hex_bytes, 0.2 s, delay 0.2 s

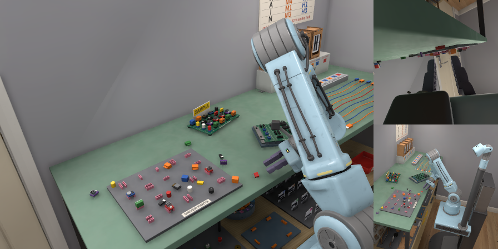R 203 543 731, -83 55 -3, 4 0 -100, 25. Base. Camera 577, -4 47 88, 100 8 0

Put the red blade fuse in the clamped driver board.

7FE7FC8B580F80D807A67800800800
